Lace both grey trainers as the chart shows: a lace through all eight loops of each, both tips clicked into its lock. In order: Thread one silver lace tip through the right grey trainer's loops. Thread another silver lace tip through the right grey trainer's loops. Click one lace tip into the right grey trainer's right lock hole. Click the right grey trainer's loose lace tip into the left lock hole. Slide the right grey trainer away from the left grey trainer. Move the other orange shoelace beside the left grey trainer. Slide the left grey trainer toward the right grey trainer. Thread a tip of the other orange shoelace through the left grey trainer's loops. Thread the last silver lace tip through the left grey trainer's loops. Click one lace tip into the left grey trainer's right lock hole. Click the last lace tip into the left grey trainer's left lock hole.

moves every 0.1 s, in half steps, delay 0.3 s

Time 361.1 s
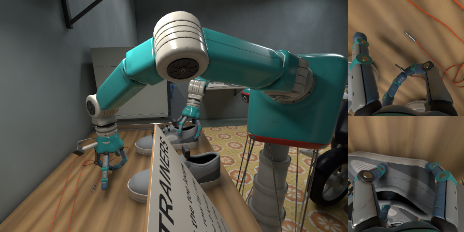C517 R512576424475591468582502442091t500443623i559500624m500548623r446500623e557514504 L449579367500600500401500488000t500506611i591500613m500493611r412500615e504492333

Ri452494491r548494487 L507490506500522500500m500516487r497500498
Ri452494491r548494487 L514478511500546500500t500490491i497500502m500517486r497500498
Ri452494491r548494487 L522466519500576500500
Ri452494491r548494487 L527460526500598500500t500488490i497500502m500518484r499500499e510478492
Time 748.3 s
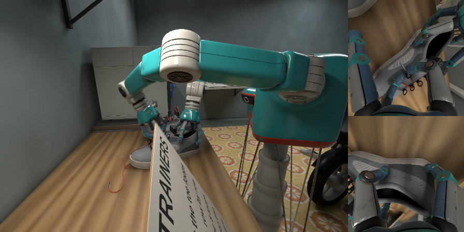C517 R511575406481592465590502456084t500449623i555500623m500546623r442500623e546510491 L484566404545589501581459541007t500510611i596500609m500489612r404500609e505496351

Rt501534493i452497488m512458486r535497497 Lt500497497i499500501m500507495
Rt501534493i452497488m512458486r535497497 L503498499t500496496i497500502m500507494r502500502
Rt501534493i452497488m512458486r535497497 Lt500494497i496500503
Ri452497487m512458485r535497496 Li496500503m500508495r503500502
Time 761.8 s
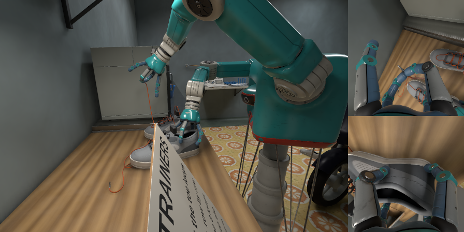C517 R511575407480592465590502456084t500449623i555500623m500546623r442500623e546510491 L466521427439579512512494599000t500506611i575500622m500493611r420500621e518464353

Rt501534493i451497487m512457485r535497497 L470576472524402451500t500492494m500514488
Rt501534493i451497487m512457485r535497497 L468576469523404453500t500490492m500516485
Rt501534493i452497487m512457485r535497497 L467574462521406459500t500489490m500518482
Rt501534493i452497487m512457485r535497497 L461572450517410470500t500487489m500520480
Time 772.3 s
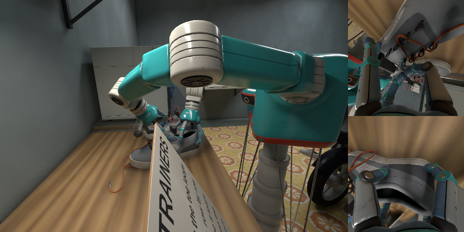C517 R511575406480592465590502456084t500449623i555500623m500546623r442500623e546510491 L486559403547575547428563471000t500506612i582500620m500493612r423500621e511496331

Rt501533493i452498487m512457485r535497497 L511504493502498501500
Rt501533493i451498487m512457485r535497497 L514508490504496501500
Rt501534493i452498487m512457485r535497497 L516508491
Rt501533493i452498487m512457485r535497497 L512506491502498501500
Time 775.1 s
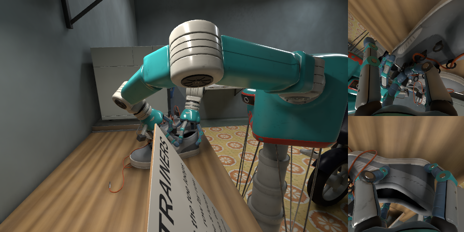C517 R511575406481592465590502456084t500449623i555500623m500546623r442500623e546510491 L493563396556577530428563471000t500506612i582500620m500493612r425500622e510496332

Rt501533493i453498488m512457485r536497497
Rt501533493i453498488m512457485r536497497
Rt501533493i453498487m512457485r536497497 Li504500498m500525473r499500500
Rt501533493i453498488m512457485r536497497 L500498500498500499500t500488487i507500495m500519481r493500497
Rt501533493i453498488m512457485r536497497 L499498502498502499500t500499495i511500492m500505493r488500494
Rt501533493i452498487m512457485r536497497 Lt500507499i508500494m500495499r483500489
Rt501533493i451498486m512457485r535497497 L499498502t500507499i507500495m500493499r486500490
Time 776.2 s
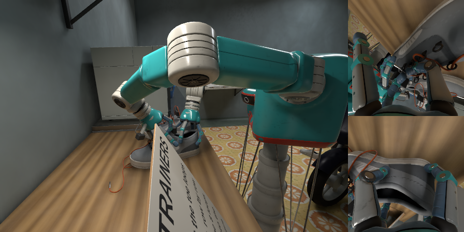C517 R511575406481592465590502456084t500449623i555500623m500546623r442500623e546510491 L492563397557577527428563471006t500511610i592500612m500492610r409500613e510496334

Rt501534493i451498486m512457485r535497497 L501500509i502500498
Rt501534493i452498487m512457485r535497497 Lm500495503
Rt501534493i452498487m512457485r536497497 Li502500498m500495503
Rt501533493i451498486m512457485r536497497 Li504500496
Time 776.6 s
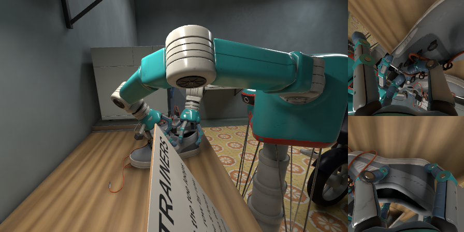C517 R511575407480592465589502455084t500449623i555500623m500546623r442500623e546510491 L491564398557577527428563471012t500513611i593500612m500488610r404500609e509497336

Rt501534493i451498486m512457485r535497497 Lm500495503
Rt501534493i452498487m512457485r535497497
Rt501534493i452498487m512457485r536497497 Lt500496500m500501502
Rt501534493i451498486m512457485r536497497 Lm500503501
Rt501533493i452498487m512457485r536497497 Lt500495501m500504501
Rt501533493i453498487m512457485r536497497 Lt500495500m500505500
Rt501533493i453498487m512457485r536497497 Lt500495500m500505500
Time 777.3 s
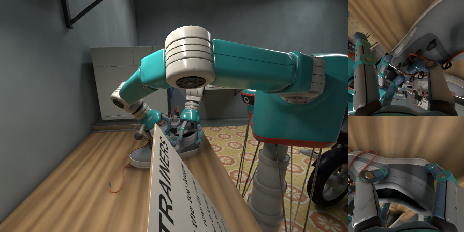C517 R511575407480591465589502455084t500449623i555500623m500546623r442500623e546510491 L491564399557577528428563471009t500511611i592500612m500488611r404500608e508497336

Rt501533493i452498487m512457485r535497497 Lt500495500m500505500
Rt501533493i452498487m512457485r535497497 Lt500495499m500506500
Rt501533493i452498487m512457485r536497497 Lt500499499m500507501
Rt501533493i453498487m512457485r536497497 Lt500493495i504500497m500509494r501500501
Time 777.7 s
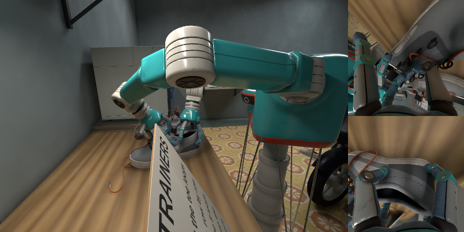C517 R511575406480592465589502455084t500449623i555500623m500546623r442500623e546510491 L491564399557578527428563471000t500506612i592500612m500493612r404500608e508497336

Rt501533493i453498487m512457485r536497497 Lt500485488i502500499m500519482r505500504
Rt501533493i452498487m512457485r535497497 Lt500480481i498500501m500525470
Rt501533493i452498487m512457485r535497497 Lt500480480i495500504m500527468r505500504
Rt501533493i452498487m512457485r536497497 L503498499i494500504r505500504
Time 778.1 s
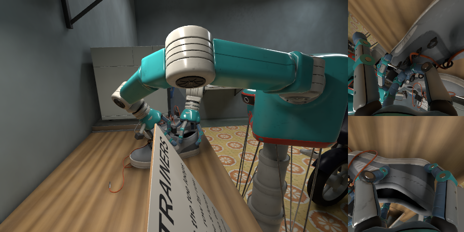C517 R511575406480592465589502455084t500449623i555500623m500546623r442500623e546510491 L491564399557578527428563471000t500506613i593500612m500494614r404500609e508497336

Rt501533493i453498487m512457485r536497497 Li496500503r505500504
Rt501533493i453498487m512457485r536497497 L504496495r506500504
Rt501533493i453498487m512457485r536497497 L505494491r506500504
Rt501533493i452498487m512457485r536497497 L506494489r506500504
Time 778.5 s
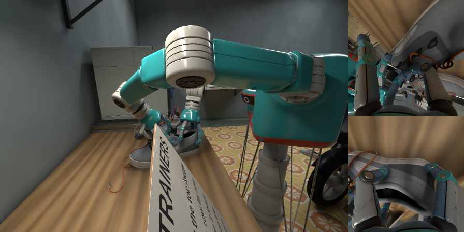C517 R511575406480592465589502455084t500449623i555500623m500546623r442500623e546510491 L491564399557578527428563471000t500504613i587500616m500494614r410500613e509497336

Rt501533493i452498487m512457485r535497497 L504496489r506500503
Rt501533493i453498487m512457485r535497497 L503496491i499500500r505500503
Rt501533493i453498487m512457485r536497497 Lr504500502
Rt501533493i453498487m512457485r536497497 Lr504500502
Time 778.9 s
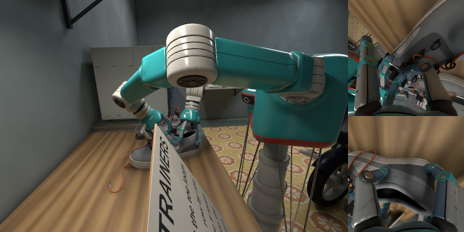C517 R511575406480592465589502455084t500449623i555500623m500546623r442500623e546510491 L492563398557578527428563471000t500504613i585500617m500494614r416500618e509497335

Rt501533493i453498487m512457485r536497497 Lt500484484m500523476
Rt501533493i452498487m512457485r536497497 Lt500487489i502500499m500519483r504500502
Rt501533493i452498487m512457485r535497497 Lt500489491m500516486r503500501
Rt501533493i453498488m512457485r535497497 Li503500498
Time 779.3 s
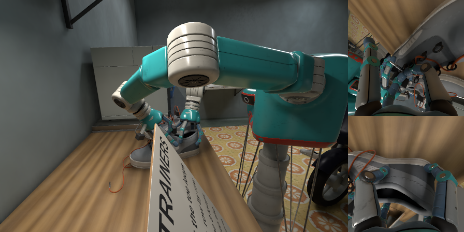C517 R511575406480592465590502455084t500449623i555500623m500546623r442500623e546510491 L492563397557578527428563471000t500504613i581500620m500494614r422500621e510497334

Rt501533493i453498487m512457485r536497497 Li503500498r500500499
Rt501533493i452498487m512457485r536497497 L504498501502502501500t500494493i504500498m500511489r493500497
Rt501533493i452498487m512457485r536497497 L503498503504504501500t500503497i510500493m500501495r488500494
Rt501533493i453498488m512457485r535497497 L496490501498504499500t500509498i513500490m500494497r484500491
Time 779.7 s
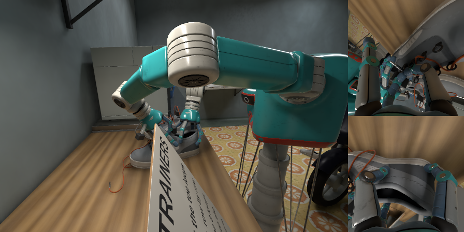C517 R511575406480592465590502455084t500449623i555500623m500546623r442500623e546510491 L492563397557578527428563471000t500504613i582500619m500493614r426500623e510497334

Rt501533493i453498487m512457485r535497497 L491482495494502498500t500509499m500493498
Rt501533493i453498487m512457485r535497497 L502486477505500504500t500507500m500493500r490500493
Rt501533493i451498486m512457485r536497497 L515498465520500509500t500502500i503500497m500497501
Rt501533493i453498488m512457485r536498497 L520510475523500508500
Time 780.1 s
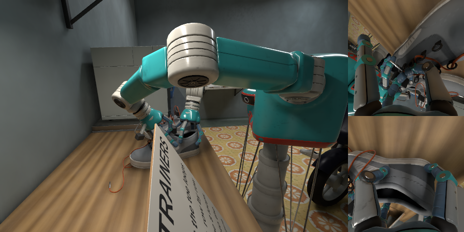C517 R511575406480592465590502455084t500449623i555500623m500546623r442500623e546510491 L492562397558577526428563473001t500507611i590500614m500493611r415500617e509497334

Rt501533493i453498488m512457485r536498497 L517520495515500505500t500501502i503500497r497500497
Rt501533493i453498487m512457485r535498497 L508512507508500503500r497500497
Rt501534493i451498486m512457485r535497497 Li503500497r497500497
Rt501533493i451498486m512457485r536498497 Li503500497
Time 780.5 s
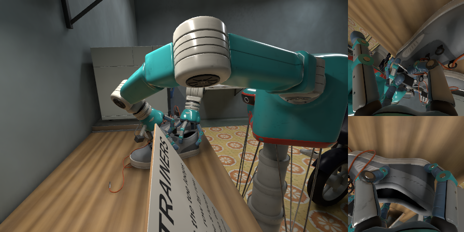C517 R511575406480592465590503456084t500449623i555500623m500546623r442500623e546510491 L494563392554577535425562479013t500513611i593500611m500487611r407500611e513497326

Rt501533493i453498488m512457485r536498497
Rt501533493i453498488m512457485r536498497 Lt500502501
Rt501533493i452498487m512457485r536498497
Rt501533493i452498487m512457485r535498497
Rt501533493i453498487m512457485r535498497 L500500506
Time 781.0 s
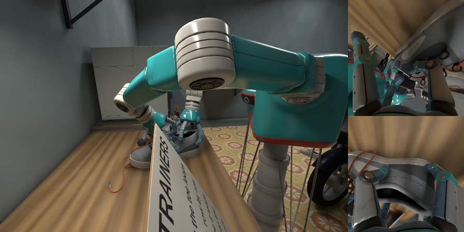C517 R511575407480592465589502455084t500449623i555500623m500546623r442500623e546510491 L494563393553577536424562480013t500513611i594500611m500487611r407500611e514497325

Rt501533493i453498487m512457485r536498497 L499500508t500496501i503500498m500505500
Rt501534493i452498486m512457485r535497497
Rt501534493i451498486m512457485r535497497 Lt500495500m500505500
Rt501534493i451498486m512457485r535497497 L502500505t500495500m500506500
Rt501534493i452498486m512457485r535497497 Lt500494499m500501499
Rt501534493i452498487m512457485r536497497 Lt500494499m500500499
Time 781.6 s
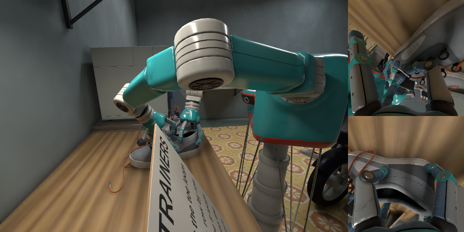C517 R511575407480591465589502455084t500449623i555500623m500546623r442500623e546510491 L494564393553577536424562480005t500509612i596500609m500491612r407500611e513497325

Rt501534493i452498487m512457485r536497497 Lt500499499m500502499
Rt501534493i452498486m512457485r535497497 Lt500493494i498500502m500514491r498500498
Rt501534493i452498486m512457485r535497497 Lt500487487i495500504m500523480r501500500
Rt501534493i452498486m512457485r535497497 Lt500483483m500525474r503500503
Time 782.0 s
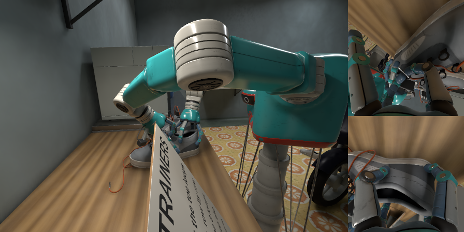C517 R511575407480591465589502455084t500449623i555500623m500546623r442500623e546510492 L494564393553577536424562480002t500505612i596500609m500491612r407500611e513497326

Rt501534493i452498487m512457485r535497497 Lt500484484i495500504r504500503
Rt501534493i452498487m512457485r535497497 Lt500484485i495500504m500524475r504500503
Rt501534493i452498487m512457485r535497497 L503498499i495500504
Rt501534493i452498486m512457485r535497497 L505500491i494500504r503500502
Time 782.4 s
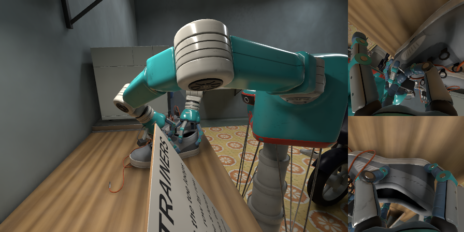C517 R511575407480591465589502455084t500449623i555500623m500546623r442500623e546510491 L494564393553577536424562480000t500505610i592500612m500493611r410500614e513497326

Rt501533493i453498488m512457485r536498497 L507498486499500502500i494500504
Rt501533493i453498488m512457485r536498497 L510492484495500507500t500485486i495500503m500523477
Rt501533493i453498487m512457485r536498497 L509482482490498516500t500489490i494500503m500519483r503500502
Rt501533493i453498488m512457485r536498497 L510472472482500525500t500492494i495500503m500514490r504500502
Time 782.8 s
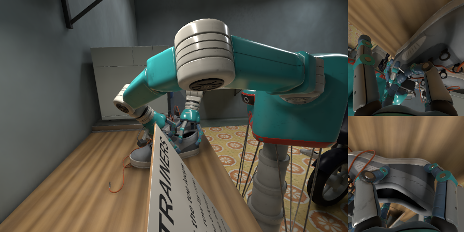C517 R511575407480592465589502455084t500449623i555500623m500546623r442500623e546510491 L495564392553577536424562480000t500505611i585500617m500493611r415500617e514497324

Rt501533493i452498487m512457485r536498497 L511460459473506528500t500491493i496500502m500515488r503500501
Rt501533493i453498488m512457485r535498497 L506454449464516523500t500493494i497500502m500513490
Rt501533493i453498488m512457485r535498497 L499450444456528520500t500491492i499500500m500516487r503500501e510450512
Rt501533493i453498487m512457485r536498497 L494448445452538521500t500489490m500518484r505500502
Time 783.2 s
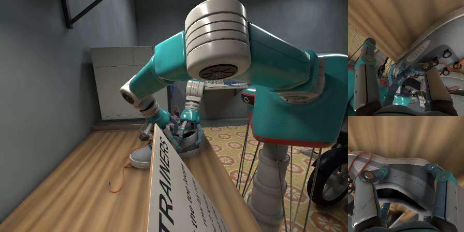C517 R511575406480592465589502455084t500449623i555500623m500546623r442500623e546510491 L497559385540588525415546474000t500505611i579500621m500493611r419500620e519489319

Rt501533493i453498487m512457485r536498497 L487444453449548530500t500488489m500520481
Rt501533493i452498487m512457485r536498497 L477440468448558543500t500486487i498500501m500522478
Rt501533493i453498488m512457485r535498497 L469436480451566553500t500485485m500524475r502500501
Rt501533493i453498488m512457485r535498497 L463430485457568555500t500484485m500525474
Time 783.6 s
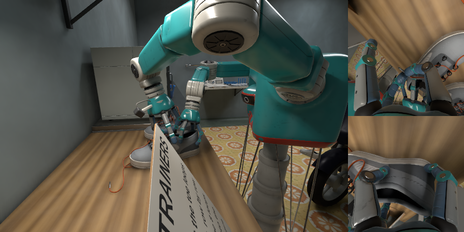C517 R511575406480592465589502455084t500449623i555500623m500546623r442500623e546510491 L496550374528596491405526483000t500505611i578500621m500493611r422500621e521482321

Rt501533493i452498487m512457485r536498497 L461428484463566548500t500487488i498500501m500522479r502500501
Rt501533493i452498487m512457485r536498497 L463426485473558535500t500490492i498500501m500517486r503500501e528472487
Rt501533493i453498488m512457485r535498497 L479446486486554514500t500493494m500513489r502500501
Rt501533493i453498488m512457485r535498497 L511484493500556487500i499500500
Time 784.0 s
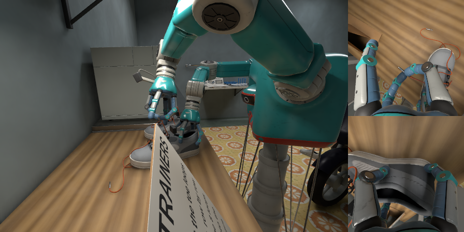C517 R511575406480592465589502455084t500449623i555500623m500546623r442500623e546510491 L486535368472585456407487534000t500505611i576500622m500493611r425500622e524471326

Rt501533493i452498487m512457485r536498497 L541526498514558462500r499500500
Rt501533493i453498487m512457485r535498497 L568564505525560443500t500491493i501500499m500515488
Rt501533493i453498488m512457485r535498497 L580584508529558436500
Rt501533493i453498488m512457485r535498497 L579592505528554440500
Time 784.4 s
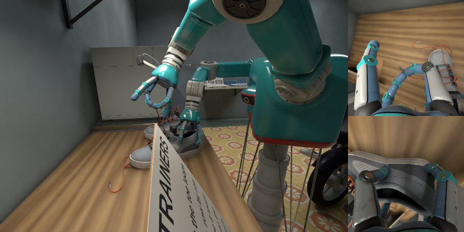C517 R511575406480592465589502455084t500449623i555500623m500546623r442500623e546510491 L487531367460587470428491569000t500506611i574500623m500493611r426500623e531472316

Rt501533493i453498488m512457485r535498497 L568594501521542452500t500490491m500517484r499500500e509532476
Rt501533493i453498487m512457485r535498497 L553598496513524471500t500488489m500519481e498526489
Rt501533493i453498488m512457485r535498497 L534596495505510485500t500488490m500519482e486524497
Rt501533493i452498487m512457485r536498497 L511588500t500492493i499500501m500514488r501500500e472524513
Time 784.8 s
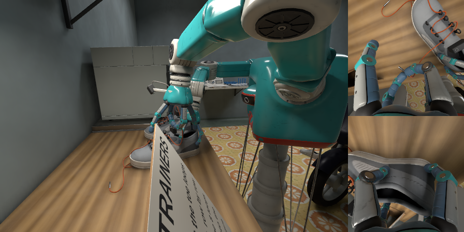C517 R511575406480592465589502455084t500449623i555500623m500546623r442500623e546510491 L502548369490599496455500589000t500506611i575500622m500493612r425500622e535479307

Rt501533493i453498487m512457485r535498497 L495574507m500515487r500500499
Rt501533493i453498488m512457485r535498497 L487550512t500492494m500514489
Rt501533493i453498487m512457485r536498497 L488526509
Rt501533493i453498487m512457485r535498497 L494508504i501500499
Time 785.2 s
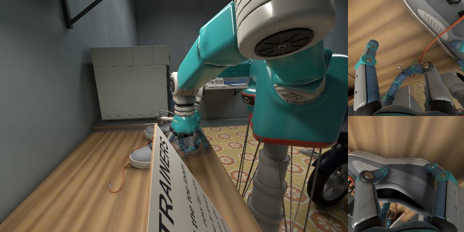C517 R511575406480592465589502455084t500449623i555500623m500546623r442500623e546510491 L508568369501600499462501592000t500506611i575500622m500493612r425500622e532484307

Rt501533493i452498487m512457485r535498497 Lm500514488
Rt501533493i453498488m512457485r535498497 Lr500500501
Rt501533493i453498488m512457485r535498497
Rt501533493i453498487m512457485r535498497 L501498498502502501500
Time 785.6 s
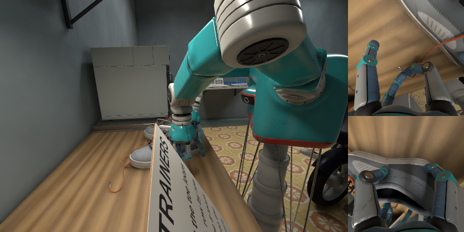C517 R511575407480592465589502455084t500449623i555500623m500546623r442500623e546510491 L506573370500600500462501592000t500506611i575500622m500493612r424500621e527486311

Rt501533493i453498487m512457485r535498497
Rt501533493i452498487m512457485r536498497 L502498501500500500500
Rt501533493i453498488m512457485r535498497
Rt501533493i453498488m512457485r535498497
Rt501533493i453498487m512457485r535498497 L501498498
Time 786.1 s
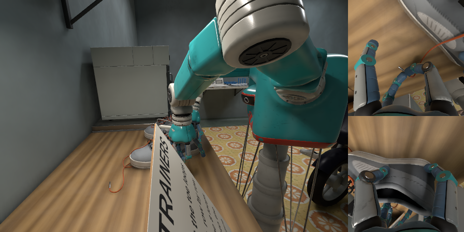C517 R511575406480592465589502455084t500449623i555500623m500546623r442500623e546510491 L506573370500600500462500593000t500506611i575500622m500493612r424500622e528486310

Rt501533493i453498487m512457485r535498497 L501510498
Rt501533493i453498487m512457485r535498497 L501526498
Rt501533493i453498487m512457485r535498497 L500544500
Rt501533493i453498488m512457485r535498497 L500556500
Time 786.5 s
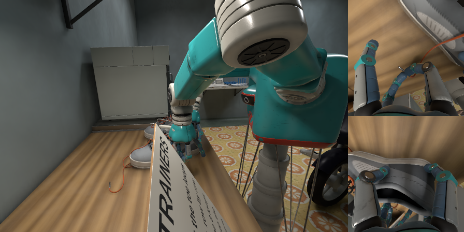C517 R511575406480592465589502455084t500449623i555500623m500546623r442500623e546510491 L506573370500600500462500593000t500506611i575500622m500493612r425500622e528486310

Rt501533493i453498488m512457485r535498497 L502548501
Rt501533493i453498487m512457485r535498497 L503532499t500494495m500512490r499500499
Rt501533493i453498487m512457485r535498497 L501514498t500497498m500505496
Rt501533493i452498487m512457485r535498497 Lt500501500m500499500r501500500
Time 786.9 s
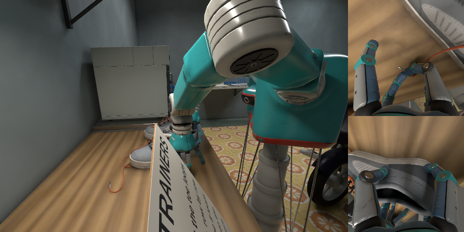C517 R511575407480592465589502455084t500449623i555500623m500546623r442500623e546510491 L505582370500600500462500592000t500506611i575500622m500493612r425500622e524490312

Rt501533493i453498487m512457485r535498497 Lt500502500m500498500r501500501
Rt501533493i453498487m512457485r535498497 Lt500503500m500497500
Rt501533493i453498487m512457485r535498497 Lt500505500m500495500
Rt501533493i453498487m512457485r535498497 Lt500507500i505500498m500493500r494500497
